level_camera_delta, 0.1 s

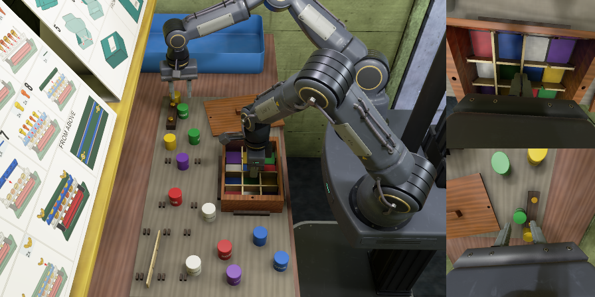R -136 935 1107, 0 100 0, -99 0 -11, 41. L 87 999 835, 0 100 0, 3 0 100, 3. Base. Camera 1050, 0 73 68, 100 0 0

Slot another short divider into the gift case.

R500500500 L500501500500500500512 B500500500
